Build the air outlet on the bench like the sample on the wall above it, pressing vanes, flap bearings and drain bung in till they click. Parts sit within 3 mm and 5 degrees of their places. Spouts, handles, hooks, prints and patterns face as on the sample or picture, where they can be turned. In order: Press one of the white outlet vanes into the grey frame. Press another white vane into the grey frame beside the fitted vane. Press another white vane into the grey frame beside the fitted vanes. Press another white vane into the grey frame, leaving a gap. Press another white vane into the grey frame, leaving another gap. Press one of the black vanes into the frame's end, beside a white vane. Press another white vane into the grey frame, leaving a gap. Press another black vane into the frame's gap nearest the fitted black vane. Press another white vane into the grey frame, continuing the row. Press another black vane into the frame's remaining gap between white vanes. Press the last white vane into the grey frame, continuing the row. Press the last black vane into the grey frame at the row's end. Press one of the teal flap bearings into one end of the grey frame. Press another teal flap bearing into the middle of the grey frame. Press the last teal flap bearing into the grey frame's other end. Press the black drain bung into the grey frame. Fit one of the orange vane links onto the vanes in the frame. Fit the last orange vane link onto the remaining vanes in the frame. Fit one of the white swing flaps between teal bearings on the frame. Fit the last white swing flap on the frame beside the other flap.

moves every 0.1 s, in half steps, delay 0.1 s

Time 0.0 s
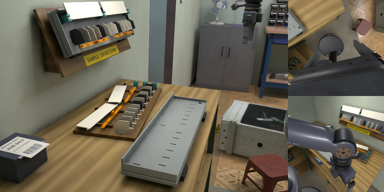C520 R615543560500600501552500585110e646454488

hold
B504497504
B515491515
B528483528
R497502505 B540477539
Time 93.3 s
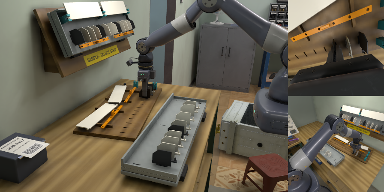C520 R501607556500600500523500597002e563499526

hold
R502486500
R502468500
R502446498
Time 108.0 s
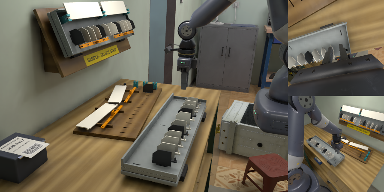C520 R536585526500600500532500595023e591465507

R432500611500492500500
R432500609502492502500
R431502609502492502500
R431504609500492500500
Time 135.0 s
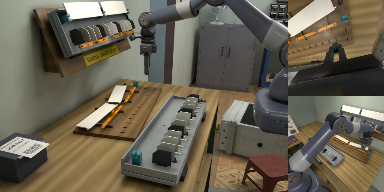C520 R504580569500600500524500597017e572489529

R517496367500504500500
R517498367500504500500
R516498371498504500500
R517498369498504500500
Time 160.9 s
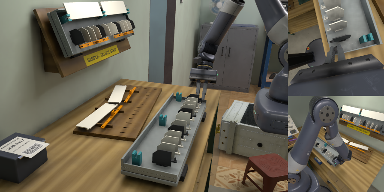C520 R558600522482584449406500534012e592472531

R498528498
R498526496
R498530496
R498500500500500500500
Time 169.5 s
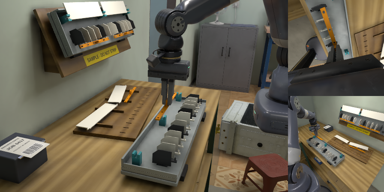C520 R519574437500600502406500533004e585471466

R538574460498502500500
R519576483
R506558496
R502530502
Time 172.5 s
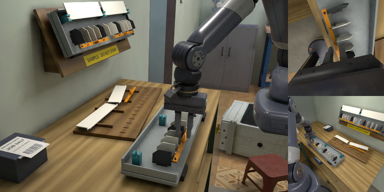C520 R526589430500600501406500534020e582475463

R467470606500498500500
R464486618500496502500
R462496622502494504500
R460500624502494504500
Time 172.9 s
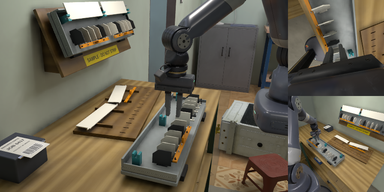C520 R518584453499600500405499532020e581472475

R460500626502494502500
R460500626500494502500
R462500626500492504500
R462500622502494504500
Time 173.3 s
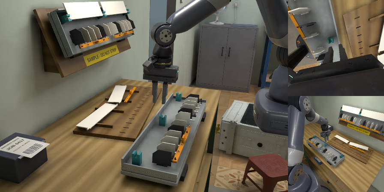C520 R509584481498600500404498527020e577473488

R460500622502494504500
R460500626502494504500
R462498624502494504500
R462500624502494502500
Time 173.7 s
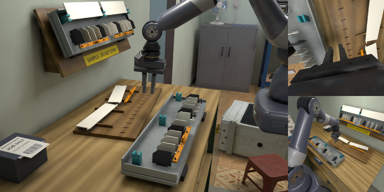C520 R500584508495600501403495523020e572478501

R460500626502494502500
R460500626502494504500
R460504622502494504500
R462512618502494504500
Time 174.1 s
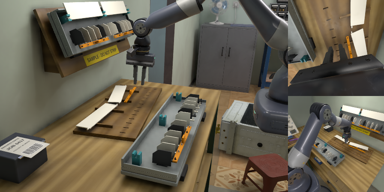C520 R491584535493600501402493518020e566488514

R467530606
R474546587
R485556551
R495550522
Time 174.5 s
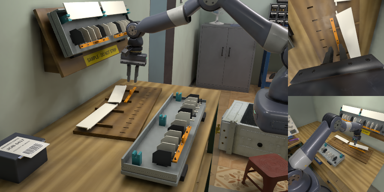C520 R485592556492600502402492516020e561502525

R500530506
hold
hold
R502498498
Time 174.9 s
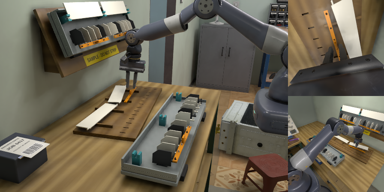C520 R484598558492600502402492516020e560505526

R502502500
R500514502500502500500
R500526502500504500500
R500530502
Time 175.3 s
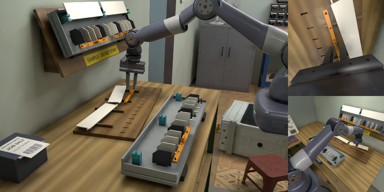C520 R484601558492600502402492517020e559507526

R500524500
R500512500
R502502500
hold
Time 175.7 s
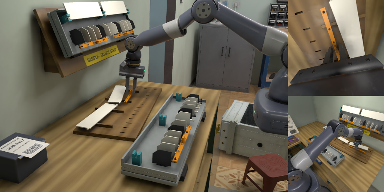C520 R484605558492600502402492517020e558509526

hold
R502498500500500500479
hold
hold
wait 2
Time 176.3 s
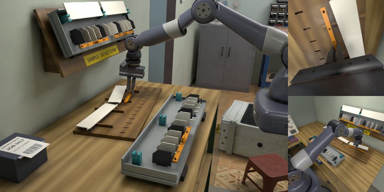C520 R484605558492600502402492517005e558509526

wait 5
R502500498
hold
hold
R502484498
R502466498
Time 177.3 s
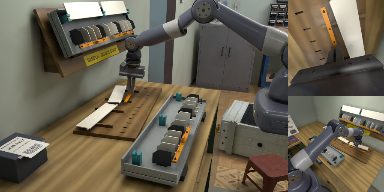C520 R484604558492600502402492517005e558508526

R500440500
R502418500
R510396493
R521386479
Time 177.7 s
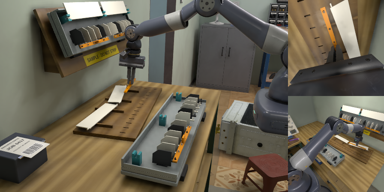C520 R484587558492600502402492517004e562499524

R546402454500502500500
R572430429500504498500
R588460414498506496500
R595482409498508496500
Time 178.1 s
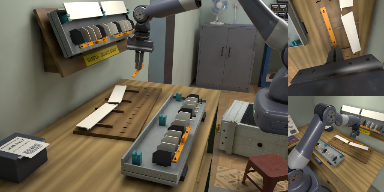C520 R495572546492600503402492519004e571483518

R595496407498508494500
R597498405498508494500
R597500407498510494500
R597500409498510494500
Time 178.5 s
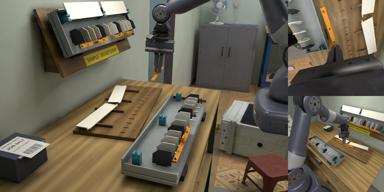C520 R516571525496600502403495526004e585468507

R595500409498508494500
R595502407498508496500
R595510407498506496500
R588524414498504496500
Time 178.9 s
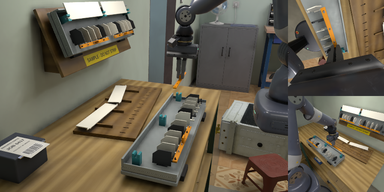C520 R539572502499600502405499532004e603458495

R567552433
R546576454
R523576479
R508560494
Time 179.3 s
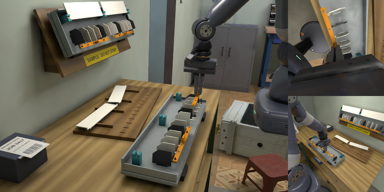C520 R549584492501600501406500533004e602458492

R502532500500502500500
hold
hold
hold
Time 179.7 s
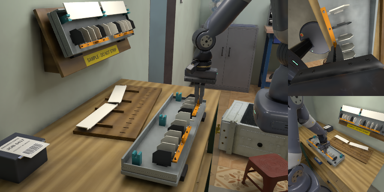C520 R550590492501600501406500534004e595461492

hold
hold
R500500502
R500500504
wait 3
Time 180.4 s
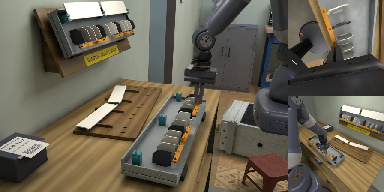C520 R549590492501600501406500534004e595461492

R500506502498500502500
R500512502
R502514502
R502512502
R502510502
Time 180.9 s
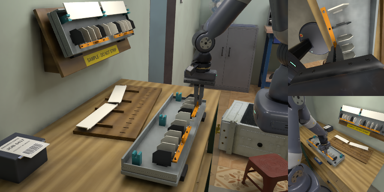C520 R549593492500600501406500534004e593462492

R502508500
R502508500
R502506500
R502504500
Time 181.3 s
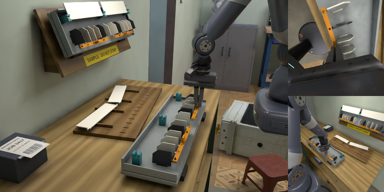C520 R549595492500600501406500534004e591463492

R502504500
hold
hold
hold
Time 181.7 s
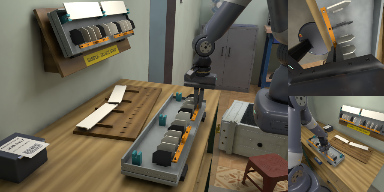C520 R549596492500600501406500534004e591463492

hold
R500498502500500500540
R500498502500500500540
R500496500500500500540
R502492500500500500540
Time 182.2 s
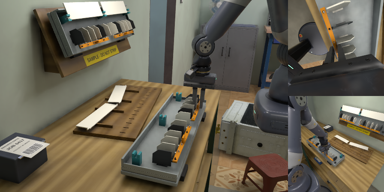C520 R549595492500600501406500534022e591463492

R502474500500500500540
R494454502500500500534
R460448506
R419458510500500502500
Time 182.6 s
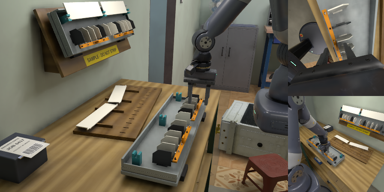C520 R548588492500600501406500534058e596461492

R387474510500500504500
R373490512498500506500
R369500513498500506500
R371502514498500508500
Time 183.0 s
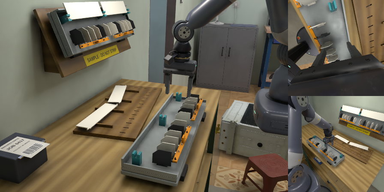C520 R523584495497600500406498534070e584468494

R367502513498500510500
R371502514497500512500
R369502513499500512500
R367504513500500510500
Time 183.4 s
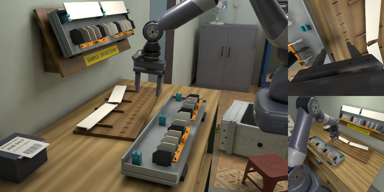C520 R494584498491600498406492534070e568481495

R367508511498500510500
R373516512498500508500
R397534511500500506500
R424552506
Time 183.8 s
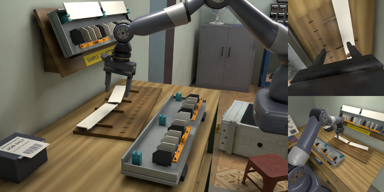C520 R466587500486599497407488534070e553504497

R458556502500500504500
R486554499
R500530500
hold
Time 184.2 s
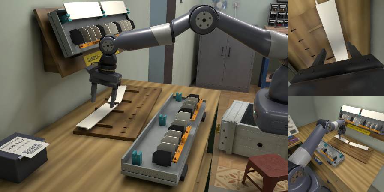C520 R458599500485599497407487534070e548516497

hold
hold
R502498502
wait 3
R498516502
R494536502500498500500
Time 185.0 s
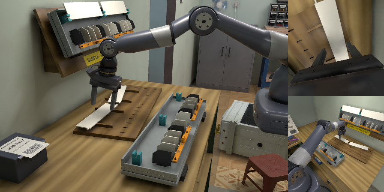C520 R458599501484599497407486534070e548517497

R490544503
R488534505
R492518506
hold
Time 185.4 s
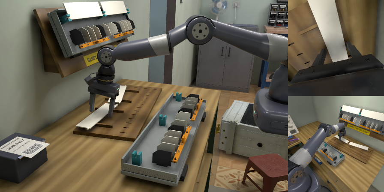C520 R456608501485599497407486533070e546527498

R502500500
hold
R502500500500500500481
hold
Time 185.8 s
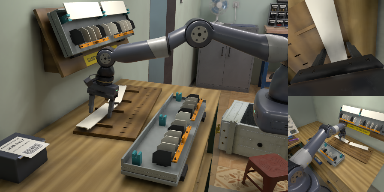C520 R455608501485599497407486533070e546527498

hold
hold
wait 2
R502498500500500502493
hold
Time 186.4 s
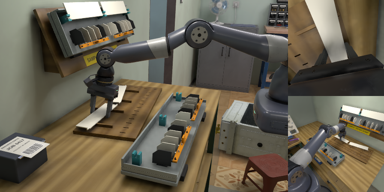C520 R455608501485599497407487533056e546527498

R502498500498500500504
hold
hold
hold
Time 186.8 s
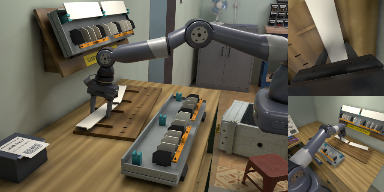C520 R455608501485599497407487533056e546527498

hold
R510484499
R516464497
R518438491
R521424483
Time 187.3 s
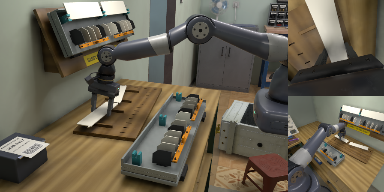C520 R457603501484599497407486533056e548518497

R530420459
R541428436
R558452415
R575476406
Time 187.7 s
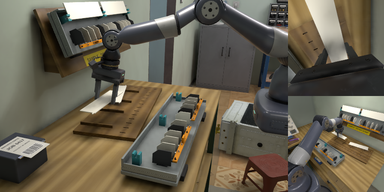C520 R464588490484599497407486533056e555500490

R583492400
R583496400
R583498398500500498500
R581500402
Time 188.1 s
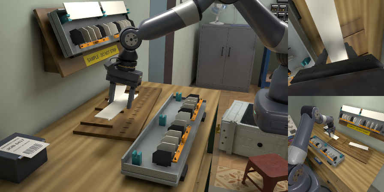C520 R482586467484599497407486533056e565486479

R577508406
R568516415500500500500
R549528440
R530534467
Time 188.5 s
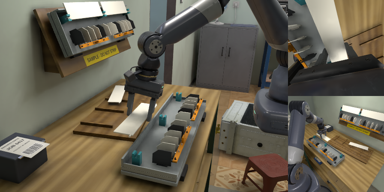C520 R497589447484599498407486533056e571482470

R515522487
hold
hold
hold
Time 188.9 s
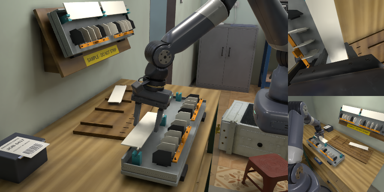C520 R499593444485599497407487533056e571483469

hold
R502502502502500500500
R504504502504502498500
R504506500
R502508502
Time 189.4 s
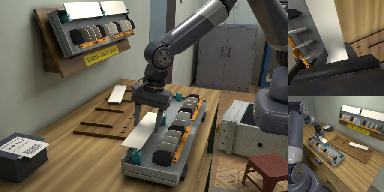C520 R499595444486599499407487534056e570484468

R502506500
R502504500
R502504498498500502500
R500506500
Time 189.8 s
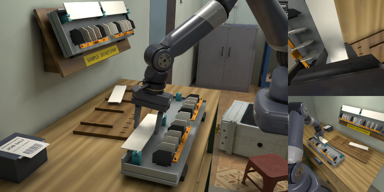C520 R499596444485599499407487534056e570485468

R500506502496500502500
R502506502
R502504502
R502502500
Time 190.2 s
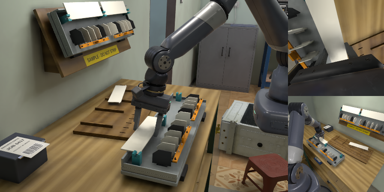C520 R499598444485599497407487534056e569485468

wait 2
R502498502500500500515
R502496502
hold
R502490500
R502472500
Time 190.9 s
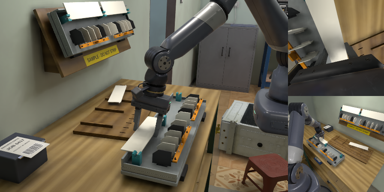C520 R499598444485599497407487534062e569485468

R502452506
R494446532500504500500
R485452557500512500500
R480468575500526498500
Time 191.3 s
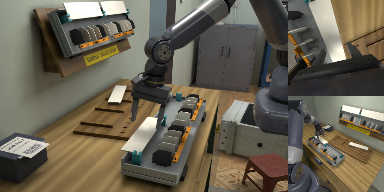C520 R498588449485599497408487536071e572480472

R478482585500542498500
R477492591500560498500
R479496591502572500500
R477496593504580500500
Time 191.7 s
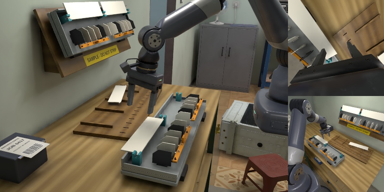C520 R493585467486599503427488567071e570480480

R478498589504578502500
R480498589504578504500
R480498589504578506500
R477498593505580510500
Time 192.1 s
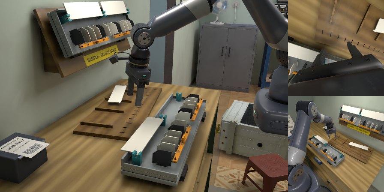C520 R488585487489599513477485596071e566484487

R477496593507580512500
R480496589505578512500
R478496589505578514500
R477498591507578516500
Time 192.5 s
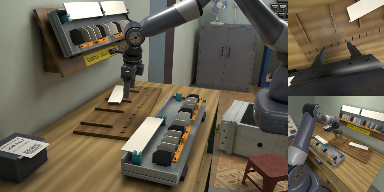C520 R483584504491597521530482594071e563487492

R477498591509578518500
R480498589509576520500
R480498589509576522500
R477496591509576524500
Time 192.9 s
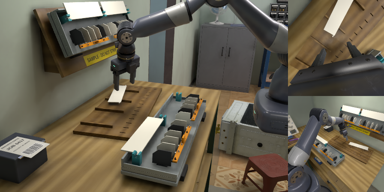C520 R478584526494594533583486554071e558496501

R479498591509574526500
R490504586509562524500
R500512578509550520500
R511530569505534514500
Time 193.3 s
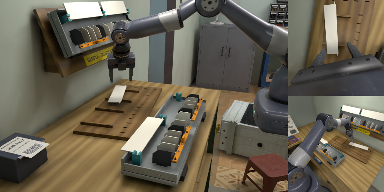C520 R474585545496591541600501506071e555504508

R517548555504518508500
R510554535502508504500
R501552516
R500530504
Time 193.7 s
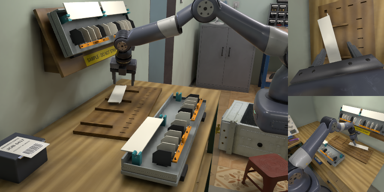C520 R476595556497590543600507493071e553510512

R502508500
hold
R502498500
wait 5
R498506502500498500500
